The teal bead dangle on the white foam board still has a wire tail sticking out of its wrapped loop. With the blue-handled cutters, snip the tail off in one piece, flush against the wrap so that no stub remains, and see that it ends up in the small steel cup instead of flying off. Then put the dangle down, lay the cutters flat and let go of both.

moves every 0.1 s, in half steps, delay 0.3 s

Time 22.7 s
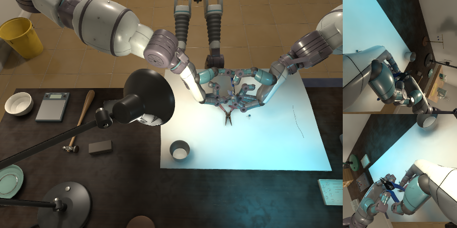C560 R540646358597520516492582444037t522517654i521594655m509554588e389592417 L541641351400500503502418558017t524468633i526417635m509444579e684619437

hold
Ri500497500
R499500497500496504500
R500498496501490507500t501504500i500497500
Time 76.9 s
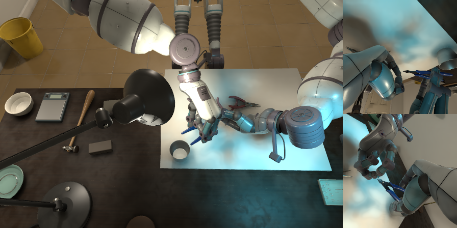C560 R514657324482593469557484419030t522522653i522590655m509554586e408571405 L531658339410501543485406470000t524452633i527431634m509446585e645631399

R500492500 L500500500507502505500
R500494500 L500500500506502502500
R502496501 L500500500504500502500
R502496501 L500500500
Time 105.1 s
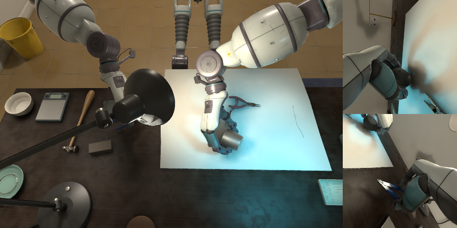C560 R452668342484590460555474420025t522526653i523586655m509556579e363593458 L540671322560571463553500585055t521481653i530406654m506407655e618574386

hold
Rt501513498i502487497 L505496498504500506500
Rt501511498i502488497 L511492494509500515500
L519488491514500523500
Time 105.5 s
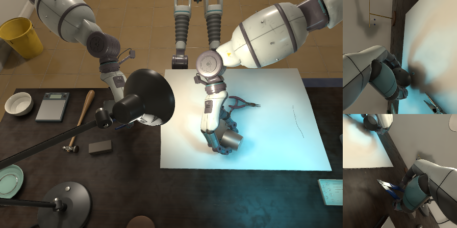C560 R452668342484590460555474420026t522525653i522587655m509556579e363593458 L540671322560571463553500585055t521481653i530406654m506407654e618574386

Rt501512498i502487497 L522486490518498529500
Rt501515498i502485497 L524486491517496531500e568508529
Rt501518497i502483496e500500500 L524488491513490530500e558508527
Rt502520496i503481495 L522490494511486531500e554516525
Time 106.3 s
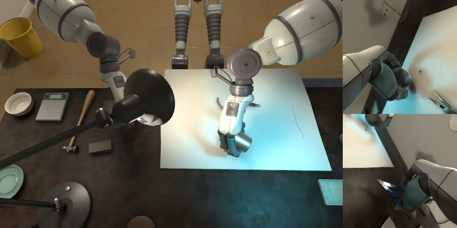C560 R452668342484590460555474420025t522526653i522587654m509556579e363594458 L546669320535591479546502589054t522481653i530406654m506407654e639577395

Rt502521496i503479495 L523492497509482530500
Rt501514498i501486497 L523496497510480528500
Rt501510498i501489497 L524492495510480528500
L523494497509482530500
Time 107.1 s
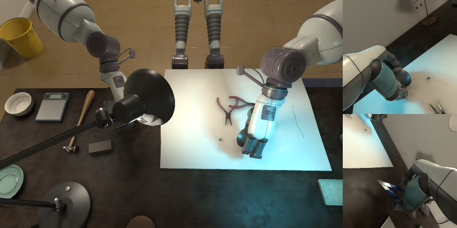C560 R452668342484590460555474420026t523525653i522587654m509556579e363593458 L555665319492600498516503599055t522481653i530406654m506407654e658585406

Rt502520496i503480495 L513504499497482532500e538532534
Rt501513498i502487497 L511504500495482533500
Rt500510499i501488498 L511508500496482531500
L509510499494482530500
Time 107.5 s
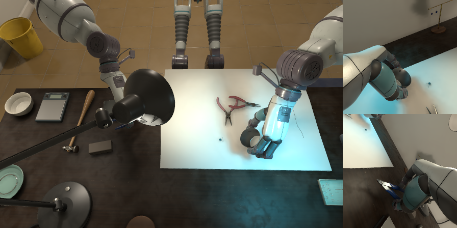C560 R452668342484590460555474420025t523526653i522587655m509556579e363593458 L558665319470595499501502600054t522481653i530406654m506407654e666591412

L509508499493482532500
Rt501512498i501489498 L509508499495484533500
L509508499495484533500e522544529
L509508499494482530500e519546528
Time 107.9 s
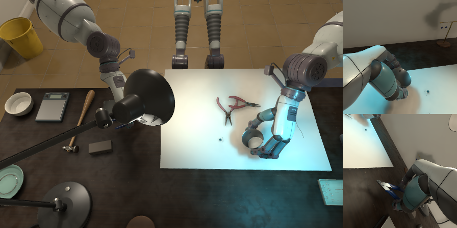C560 R452668342484590460555474420026t523525654i522587655m509556579e363593458 L559666318452587491489504599054t522481653i530406654m506407654e672599419

L506510501494482530500e518556529
L507510499495482533500e512558527
L508512501495482533500
L506512501495486526500
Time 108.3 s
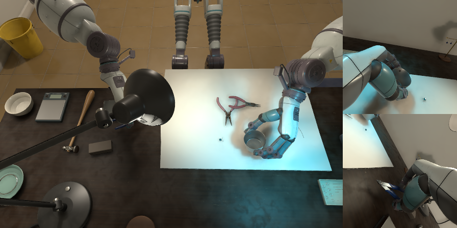C560 R452668342484590460555474420026t523525654i522587655m509556579e363593458 L560667318433571479473504596054t522481653i530406654m506407654e677609425

L504514500497490518500
L501512498498494510500
L500512500
hold
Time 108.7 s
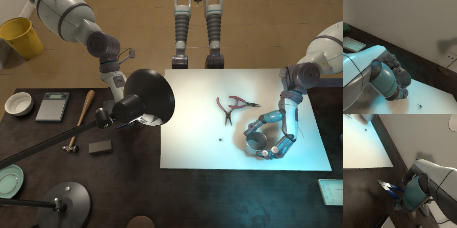C560 R452668342484590460555474420026t523525654i522587655m509556579e363593458 L561669317423555468462500593054t522481653i530406654m506407654e680621431

hold
hold
hold
hold
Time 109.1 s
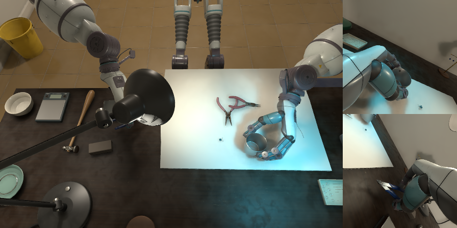C560 R452668342484590460555474420026t523525654i522587655m509556579e363593458 L562671317422553467461500592054t522481653i530406654m506407654e680625432

L500502500
L500504500
L500506500
L500506500
L500506500
L500506500
L500508500
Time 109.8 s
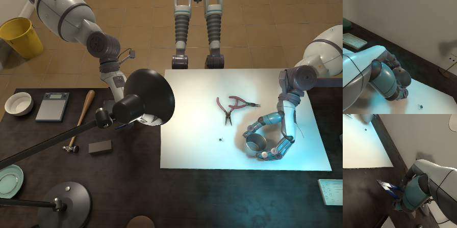C560 R452668342484590460555474420026t523525654i522587655m509556579e363593458 L562671317422553467461500592054t522481653i530406654m506407654e680625432

L500508500
L500498500
L500498500
hold
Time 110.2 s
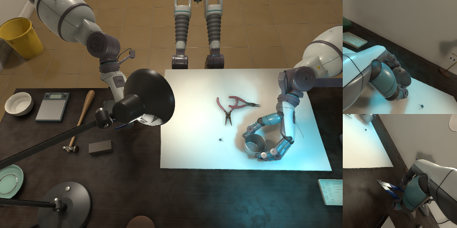C560 R452668342484590460555474420026t523525654i522587655m509556579e363593458 L561672317422553467461500592054t522481653i530406654m506407654e679626432

hold
hold
hold
Lt499493499i500504500m500503499
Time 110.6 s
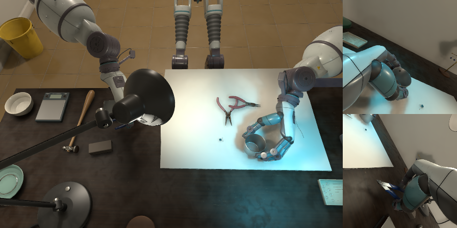C560 R452668342484590460555474420026t523525654i522587655m509556579e363593458 L561673317422553467461500592054t522481653i530406654m506407654e679626432

Lt500498500i500501500m500501500
Lt500501500i500499500m500499500
hold
Lt500501500i500499500m500499500
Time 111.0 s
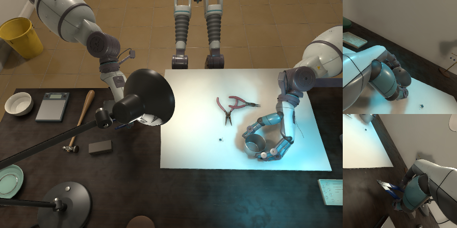C560 R452668342484590460555474420026t523525654i522587655m509556579e363593458 L561672317422553467461500592054t522481653i530406654m506407654e679626432

Lt500501500i500499500m500499500
Lt500503500i500496500m500496500
Lt500506500i500493500m500491500
Lt500509500i500490500m500488500
Lt500510500i500489500m500488500
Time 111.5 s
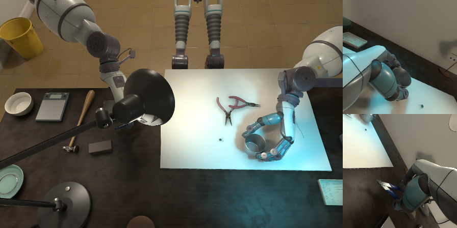C560 R452668342484590460555474420026t523525654i522587655m509556579e363593458 L561672317422553467461500592059t522484653i530404655m505405654e679626432

Lt500506500
hold
hold
hold
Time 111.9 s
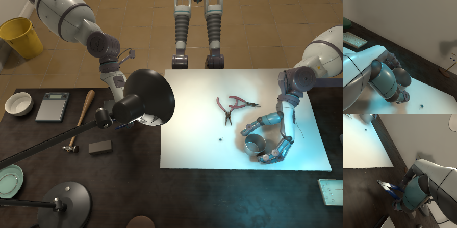C560 R452668342484590460555474420026t523525654i522587655m509556579e363593458 L561672317422553467461500592077t522492653i530394655m505394654e679626432

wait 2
L502488501t500501500i500498500m500498500
L506476502
L505462504t500503500i500496500m500496500
L505452504501500498500t500501500i500499500m500499500
L505440504504500491500t500504500i500496500m500496500e506452496
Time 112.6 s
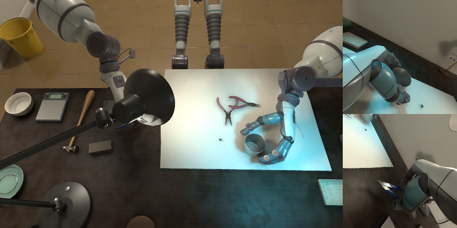C560 R452668342484590460555474420026t523525654i522587655m509556579e363593458 L561672317422553467461500592084t522495653i530390655m505390654e680626432

L502438505507500483500t500502500i500499500m500499500e503440488
L498446506507500483500t500505500i500495500m500495500e499446487
L498462506506500485500t500507500i500493500m500493500
L498478504504500491500t500509500i500492500m500491500
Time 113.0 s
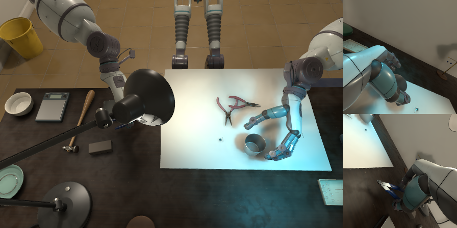C560 R452668342484590460555474420026t523525654i522587655m509556579e363593458 L563662318423555467460500592090t522497653i530387655m505387654e681619433

Li500494500
hold
hold
hold
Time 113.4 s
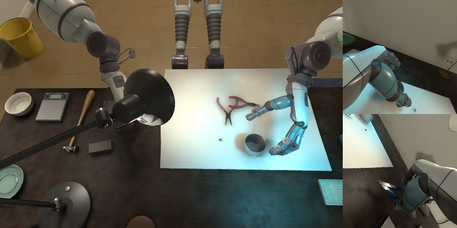C560 R452668342484590460555474420026t523525654i522587655m509556579e363593458 L563653319429564469460500592106t522505653i530379655m505379655e681611431

Li499499500m500507500
Lt500502499i496497499m501534492
Lt500504499i493496499m502561466
Lt500505499i493496499m503558448
Lt500504499m504534453
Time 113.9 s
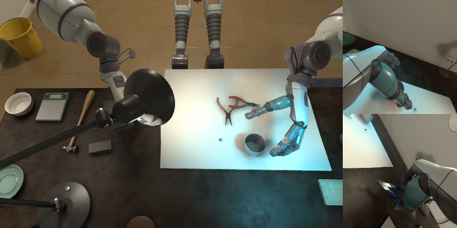C560 R452668342484590460555474420026t523525654i522587655m509556579e363593458 L563653319430564469460500592111t521508653i530376655m505377654e681611431

Lm502511473
Lm500504490
Lm500501493
hold
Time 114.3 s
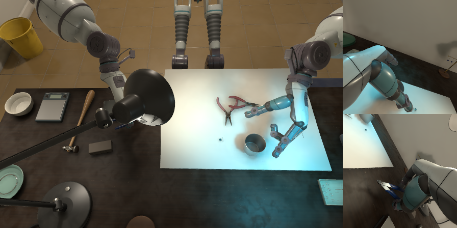C560 R452668342484590460555474420026t523525654i522587655m509556579e363593458 L563653319430564469460500592085t521513652i523371653m508443606e681611431

L500500500501502498500t500498501i499500500m500499497
L496500500501504494500
L489498500502504490500t500495502i500502501
L482498501504506486500t500494502i500503501
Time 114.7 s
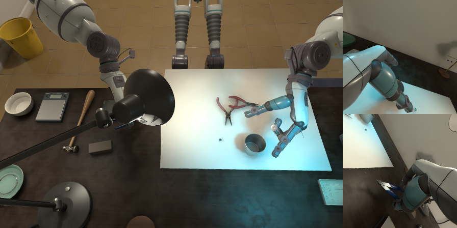C560 R452668342484590460555474420026t523525654i522587655m509556579e363593458 L563653319430564469460500592084t521514652i522372653m509446594e681611431

L480500502505508483500t500499500i500501500
L480500502506510481500t500498500i500502501
L479500504506510481500t500497500i500505500
L479500504504510480500i500504500e480474472
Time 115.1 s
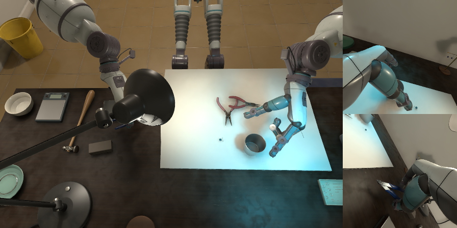C560 R452668342484590460555474420026t523525654i522587655m509556579e363593458 L561653319432568472462501593080t522510653i522374654m509446593e679609428

L481502503504508480500t500495500i500504499e478472471
L480500502505508483500t500493500i500504500
L480500502506510481500t500493500i500505500
L480500502506510481500t500506499i500506500
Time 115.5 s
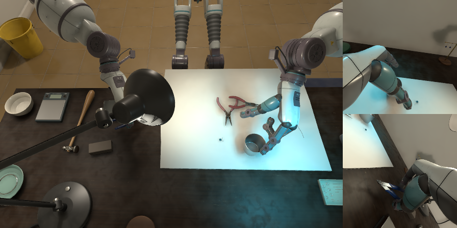C560 R452668342484590460555474420026t523525654i522587655m509556579e363593458 L557654320441578480469502595075t522507653i522379655m509446593e675604422

Rt500511498 L480500502506508481500t500511498i500505500
L477500503506508481500i500505500
L479502504506510481500i500506500
L480502502503510482500
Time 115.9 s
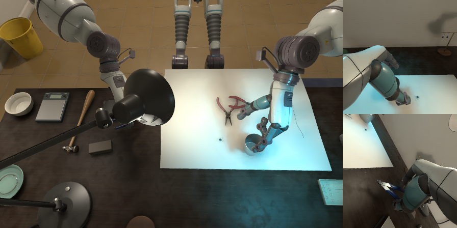C560 R452668342484590460555474420026t523525654i522587655m509556579e363593458 L553654321451586486476502597063t522499654i522385655m509446593e670599416

L478500501503510482500i500506498
L479506504506508481500i500505496e466472472
L477510503506508481500i500507492
L477514503504508480500i501505491
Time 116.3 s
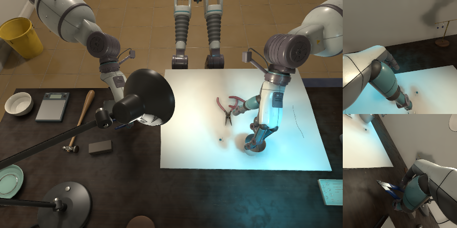C560 R452668342484590460555474420026t522525653i522587655m509556579e363593458 L549655322463593493483501599070t522510653i522392655m509446593e664595410

L478524506506508481500i502506489
L476526505505510483500i502506488
L476528505503510482500i502508491
L476528505504508480500i502509496
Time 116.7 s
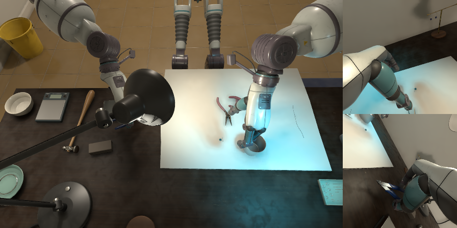C560 R452668342484590460555474420026t522525653i522587655m509556579e363592458 L544657323478598499491499600066t522510653i522402647m509446593e656591404

L476528505505508483500i502510499
L481528503504508486500t500495501i500501500e464490478
L488526502503506488500t500497501i500501500e474492485
L495520502t500495500i500502500
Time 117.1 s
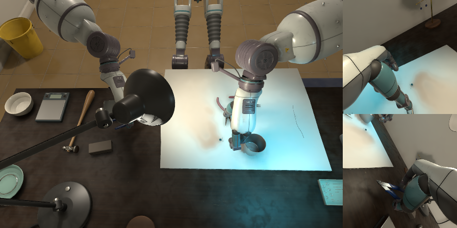C560 R452668342484590460555474420026t522525653i522587655m509556579e363592458 L539663324492600504497496600062t522510653i525411635m509446593e647590397

L497518503t500493500i501505500
L499522502t499491500i500505500
L498520499t499490500i500505500
L500514500t500492500
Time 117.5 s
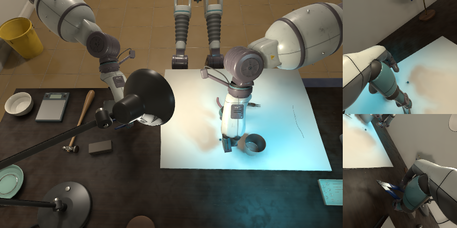C560 R452668342484590460555474420026t522525653i522587655m509556579e363592458 L537669325500600507501493600056t522507654i526415635m509446593e641590394

L500508500t500493500
Lt500495500i500501500
Lt500495500
hold
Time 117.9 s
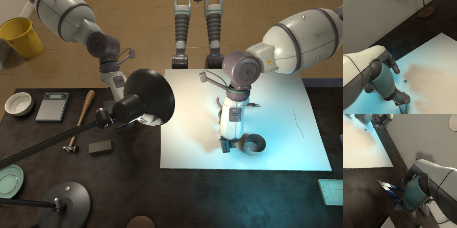C560 R452668342484590460555474420026t522525653i522587655m509556579e363592458 L536673325500600507501493600042t521495653i526421635m509446593e641592393

hold
Lt500499500
hold
Lt500498498
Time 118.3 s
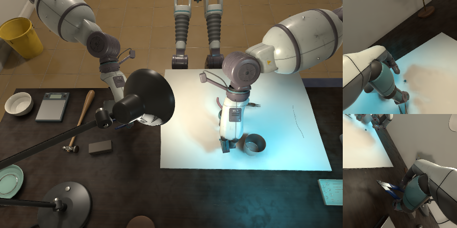C560 R452668342484590460555474420026t522525653i522587655m509556579e363592458 L536673325500600507501493600035t521490653i526422635m509446593e641592393

Lt500499500
Lt500500499
Lt500498495
Lt502493487
Lt503489482
Lt502489485
Lt501489492
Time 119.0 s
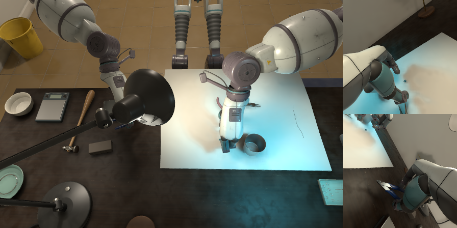C560 R452668342484590460555474420026t522525653i522587655m509556579e363592458 L536673325500600507501493600034t521488653i526422635m509446593e641592393

Lt500490497
Lt500492499
Lt500496500
Lt500497500
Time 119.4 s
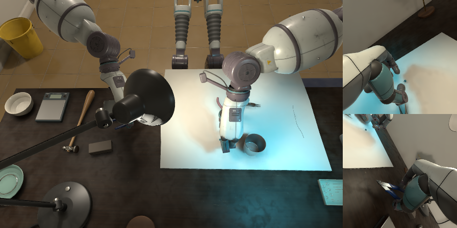C560 R452668342484590460555474420026t522525653i522587655m509556579e363592458 L536673325500600507501493600021t524475635i526422635m509446593e641592393

Lt500497500
Lt500496500
L500506500t500499499i500502499m500500499
L500516500t500499500i500501500m499500500
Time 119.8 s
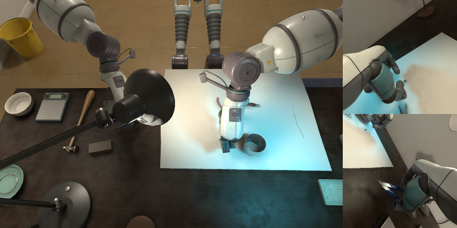C560 R452668342484590460555474420026t522525653i522587655m509556579e363592458 L536673325500600507501493600012t524466633i526422635m509446593e641592393

L500526500m500500499
L500530500t500498499i500502499m500500498
L499526502t500498500i500499500m500500501e497508497
Lt500499500m500500501
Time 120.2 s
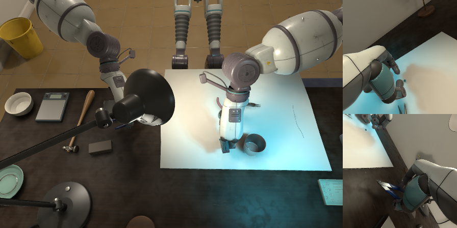C560 R452668342484590460555474420026t522525653i522587655m509556579e363592458 L536675325500600507501493600008t524463633i526423635m508446592e641593393

L500502500
hold
hold
hold
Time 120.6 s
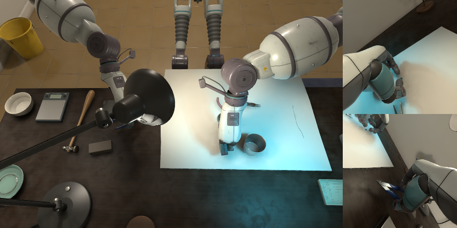C560 R452668342484590460555474420026t522525653i522587655m509556579e363593458 L536680325500600507501493600007t524462633i526422635m508446593e640596392

hold
L500502500
L500504500
L500506500
L500508500
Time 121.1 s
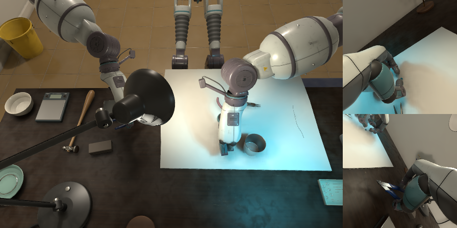C560 R452668342484590460555474420026t522525653i522587655m509556579e363593458 L536680325500600507501493600007t524462633i526422635m508446593e640595392

L500510500
L500510500
L500508500
L500500500
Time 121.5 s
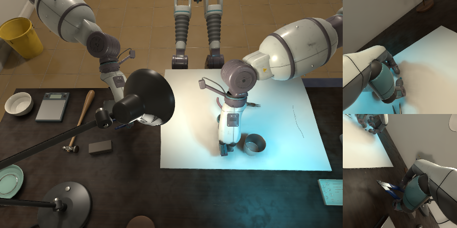C560 R452668342484590460555474420026t522525653i522587655m509556579e363593458 L536681325500600507501493600007t524462633i526422635m508446593e640596392

hold
Li500500501
hold
hold
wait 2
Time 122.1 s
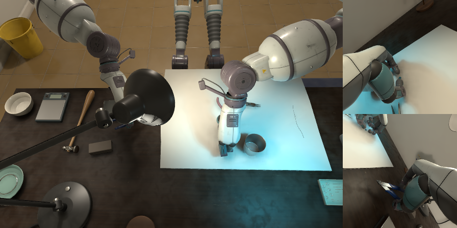C560 R452668342484590460555474420026t522525653i522587655m509556579e363593458 L536682325500600507501493600007t524462633i526422635m508446593e640597392

Lt500499500i500501500
L500502500t500497499i500503499m500500498
Lm500501496
Lt500497499i500503499
Li500502499m500500496
Lt500498500m500500496
L500502500i500502500m500500496
Lm500500496
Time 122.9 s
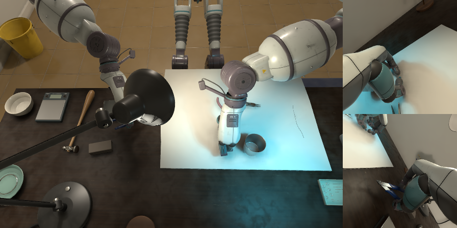C560 R452668342484590460555474420026t522525653i522587655m509556579e363593458 L536682325500600507501493600002t524459632i527425634m508446589e640597392

L500502500t500500501i500500502m500499507
Lt500501501i500499501
Lt500498500i500501500m500500506
Lt500497499i500502499m500500497
